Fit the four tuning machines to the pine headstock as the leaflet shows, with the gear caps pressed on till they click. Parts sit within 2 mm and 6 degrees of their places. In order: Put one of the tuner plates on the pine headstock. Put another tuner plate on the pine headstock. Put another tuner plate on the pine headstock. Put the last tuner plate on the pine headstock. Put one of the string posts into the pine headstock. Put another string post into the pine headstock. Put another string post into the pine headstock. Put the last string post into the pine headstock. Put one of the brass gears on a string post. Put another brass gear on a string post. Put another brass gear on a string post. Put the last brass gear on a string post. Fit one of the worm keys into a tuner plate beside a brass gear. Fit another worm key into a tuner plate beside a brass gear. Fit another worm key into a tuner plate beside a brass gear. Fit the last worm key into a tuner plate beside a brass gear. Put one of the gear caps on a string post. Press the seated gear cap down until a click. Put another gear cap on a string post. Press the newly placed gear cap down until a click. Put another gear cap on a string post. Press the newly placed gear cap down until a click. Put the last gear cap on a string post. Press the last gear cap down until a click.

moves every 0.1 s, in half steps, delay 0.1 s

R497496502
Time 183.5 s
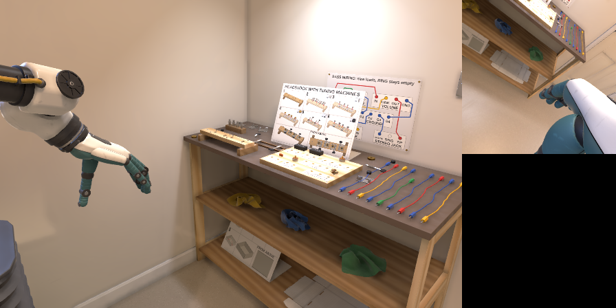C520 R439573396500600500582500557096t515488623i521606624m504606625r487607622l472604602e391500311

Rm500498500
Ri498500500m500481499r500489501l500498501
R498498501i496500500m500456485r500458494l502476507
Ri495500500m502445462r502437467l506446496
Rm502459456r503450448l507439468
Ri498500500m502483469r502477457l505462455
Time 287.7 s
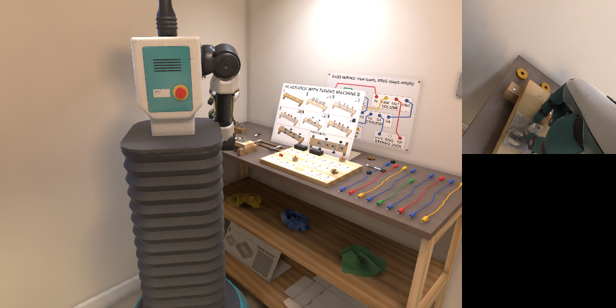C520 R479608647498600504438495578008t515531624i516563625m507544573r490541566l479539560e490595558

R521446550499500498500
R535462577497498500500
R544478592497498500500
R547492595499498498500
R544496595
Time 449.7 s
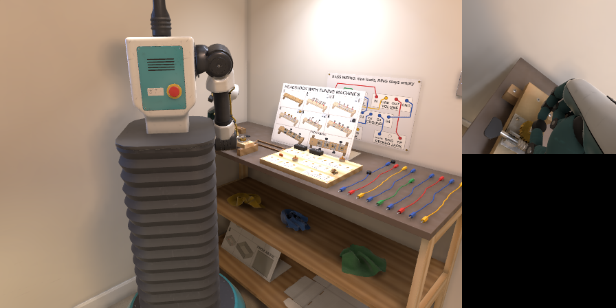C520 R478609647497600502435497576005t518532606i518560608m506544566r490541559l478541553e493597559

R499508498
R499506498
R497506500
R497506500
hold
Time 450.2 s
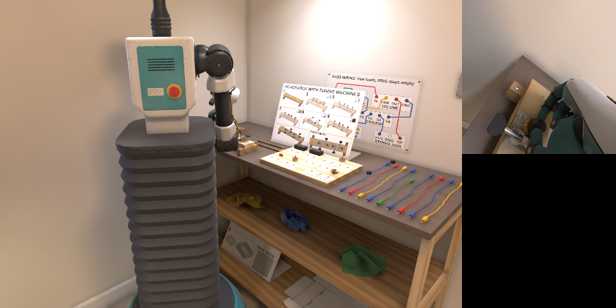C520 R478611647497600502435496576005t518532606i518560608m506544566r490541559l478541553e493597558

hold
Ri500497499
Ri500499500
Rt500499500i500501500
Rt500496500i500503500
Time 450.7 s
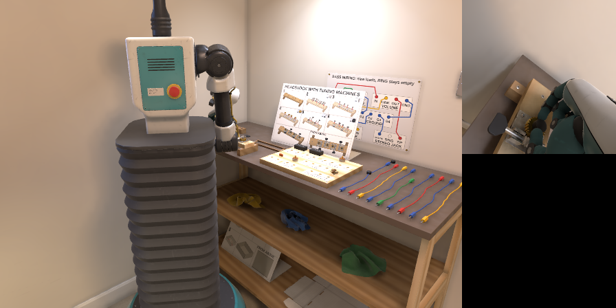C520 R478611647497600503435496576005t518532606i518561608m506544566r490541559l478541553e493598558

Rt500494500i500505499
Ri500504500
Rt499499500i499503500m500500503r500500502l500500502
Rm500500504r500499503
Rr500500502
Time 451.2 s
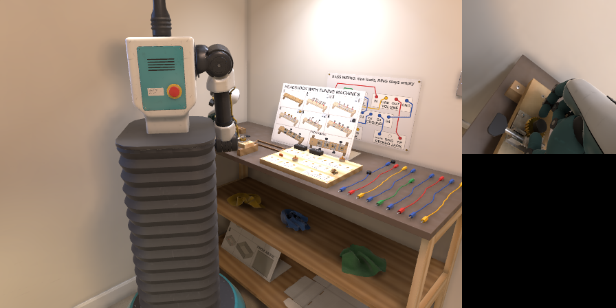C520 R478612647497600502435496576013t518527606i518566608m506544568r490541560l478541554e493598558

Rr500500502l500500501
Rm500500502r500500502l501499502
Rm500500503l501499503
Rr500500502l501499503
Rm500500502r500500502
R499490498
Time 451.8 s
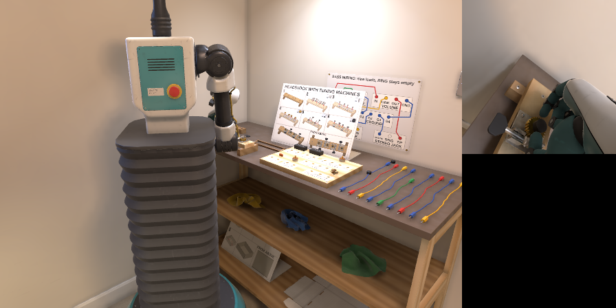C520 R478612647497600502435496576012t517528606i517566608m506544573r490541565l479539559e493598558

R499476498m500500501r500499501
R500472500499500498500t500505500i501495500m500500501
R501482502496498495500
R501494502495498494500i500495500
Ri500495500
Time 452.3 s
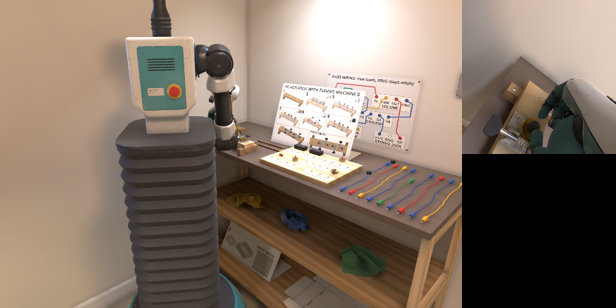C520 R479608647499600500435499576006t517532606i518562608m506543574r490540566l479539559e492597561

R498500501t500501500i500495500
R499508498t500502500i501495500
R499516498t500503500i501495500
R499518498t500503500i501495500
R499522498t500503500i500496500
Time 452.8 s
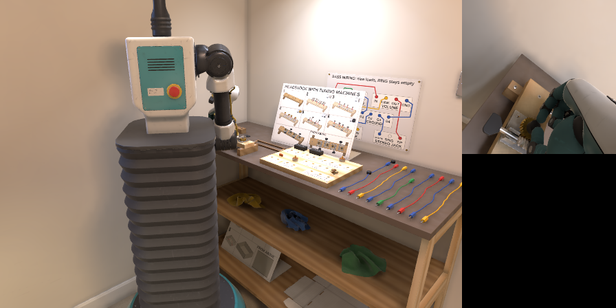C520 R479609648499600501435499576000t517535606i519555607m506543574r490540566l479539559e492597561

R499530496t500503501i500496501
R501532494
hold
R502530496496500498500t501498502i500500502
Rt501500501i500500501m500500499
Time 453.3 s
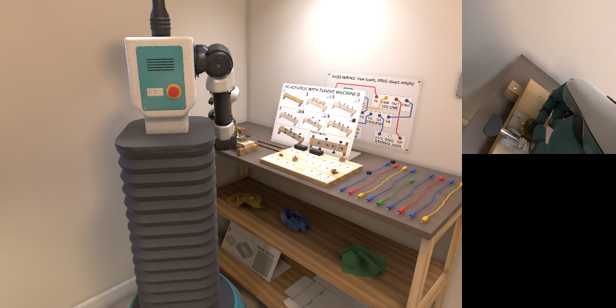C520 R479610648499600502435498576000t517538604i520552605m506543574r490540566l479539559e492597560

Rt501501500i500499500m500500497r500501498l500500498
R502522496t501503501i500498501m500500498r500500498
R503496498496502498500t501499502i499502502
R508470501497506500500t500493504i498510504m500500501r500500501l501500501
R521458514500518500500t500490503i498515503m500500502r500500502l500500502
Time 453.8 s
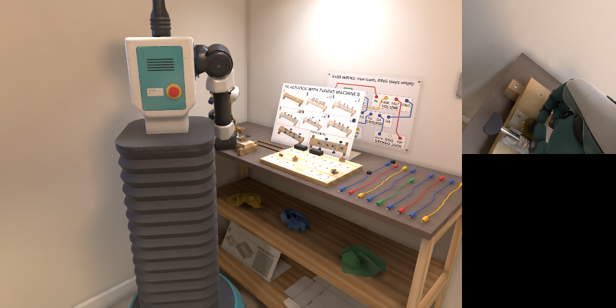C520 R480609648500600500436500577000t518537605i519555606m506543572r490540564l479539558e493597561

R534462524500532500500t500489503m500500502l500500502
R541480529500540500500i499507500
R543492532500542500500t500497500
R545502531500540500500t500499499
R545504531502540499500
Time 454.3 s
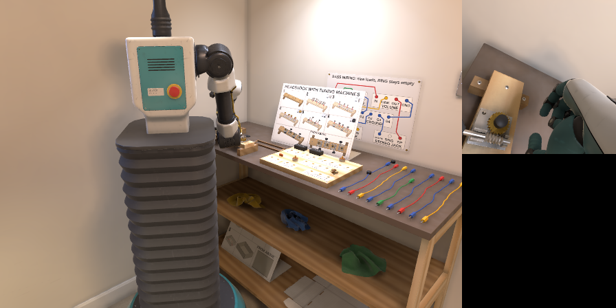C520 R490605655499600499464500593014t517527607i517568607m506543574r490540566l478539559e497595565

R543506529502540499500
R545506531502542499500
R545506531500540500500
R546506530500540500500
R549508527502542499500
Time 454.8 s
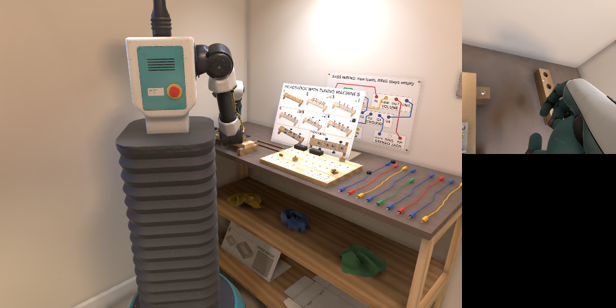C520 R502607664499600500499500600014t517526606i517568607m506543574r490540566l478539559e499593569

R554508524500542497500
R559510520500540497500
R566512517500540500500
R577514508502540499500
R588516499502542499500
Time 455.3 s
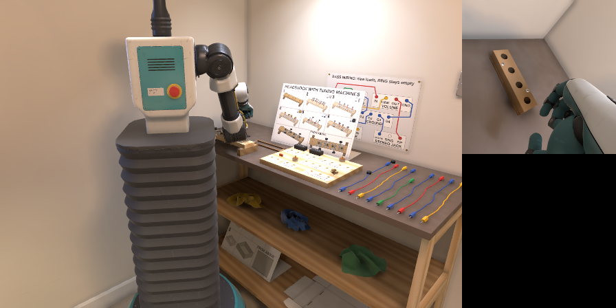C520 R519611669499600500535500594014t517526606i517568607m506543574r490540566l478539559e504591571

R586516493500540497500
R582512494499542498500
R569506497500540500500
R560502501500542500500
R551500503500540497500
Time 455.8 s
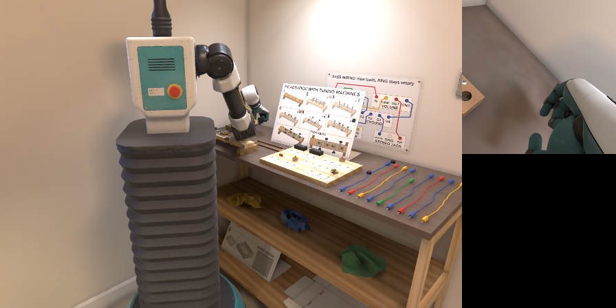C520 R539614668499600500566501575014t517526606i517568607m506543574r490540566l478539559e512588573

R545498505500540497500
R542498505500540500500
R541494506500540500500
R541494506500542500500
R539496508500542497500
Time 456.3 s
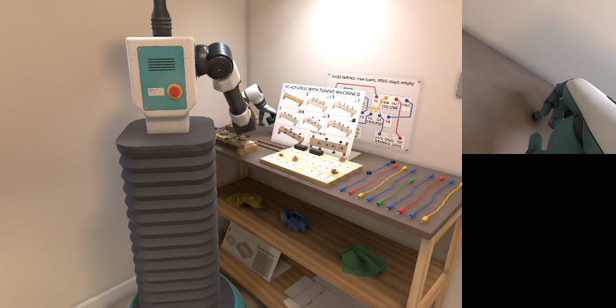C520 R551614670499600500588501547014t517526606i517568607m506543574r490540566l478539559e512582581

R537500509499540498500
R536506507499538498500
R529516505500530500500
R517526502502520499500
R507520499502510499500
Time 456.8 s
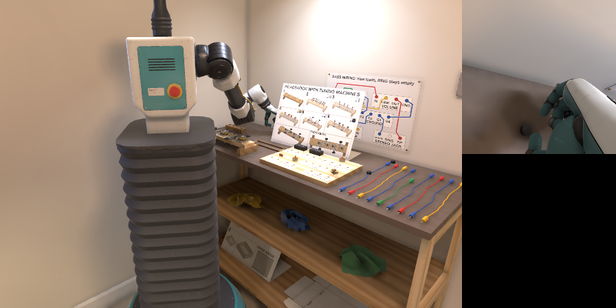C520 R559618672500600500598500520014t517526606i517568607m506543574r490540566l478539559e511576590

hold
hold
hold
hold
R499512493
R500528490
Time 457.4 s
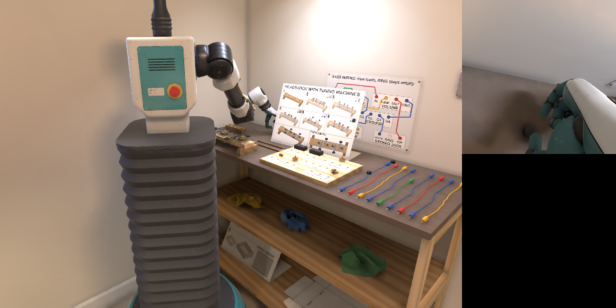C520 R560620672500600500598500519014t517526606i517568607m506543574r490540566l478539559e511576590

R498534491
R499528496500502500500
R499520498
R499512498
R499504498
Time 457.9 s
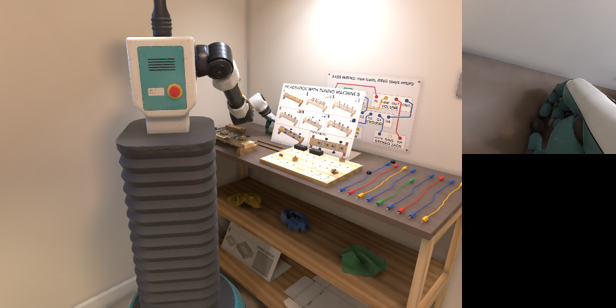C520 R560628672500600500598500518014t517526606i517568607m506543574r490540566l478539559e510576590

hold
R498496497
Rt500505500i501495500
hold
hold
Ri500495500
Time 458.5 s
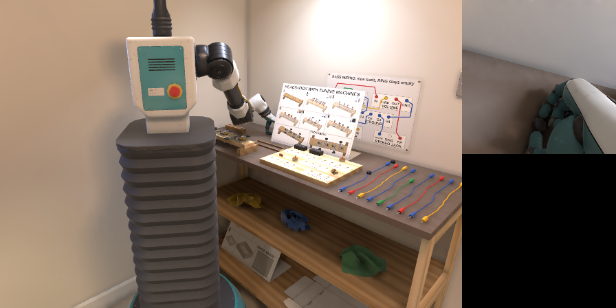C520 R560628671500600500598500518008t518530606i518564607m506543574r490540566l478539559e510576589

Rt500501500
Ri500498500
Rt500500499i500499499
Rt500502498i500497498m500500497r500501498l501500498
Rt501505497i501495497r500500497
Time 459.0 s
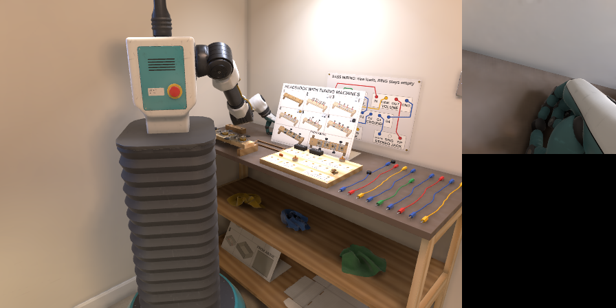C520 R560628671500600500598500518006t517531606i518561607m506543573r490540565l479539559e510576589

Rm500500497r500500497l501500497
Rt501505498i501494498m500500497r500500497
Rt500505499m500500497r500500497l501500498
Rm500500497r500500497l500500498
Rm500500497r500500497l500500498
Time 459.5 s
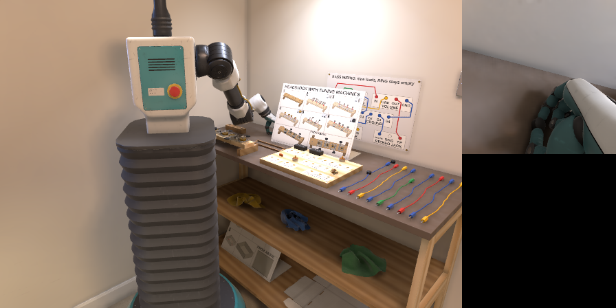C520 R560628671500600500598500518004t518532606i518560607m506544568r490540561l479539555e510576589

hold
Rm500500497r500501497l500501498
R500494497
hold
Rm500501498r500501499l500501499
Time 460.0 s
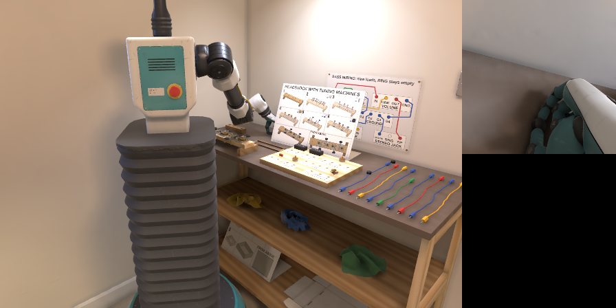C520 R560628671500600500598500518005t518532606i518560608m506544564r490541557l478541552e510576589

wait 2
R490470497500494500500r499501499l500501499
R478446497500486500500
R463440498500474500500
R449456497499466498500
R443466499499460498500
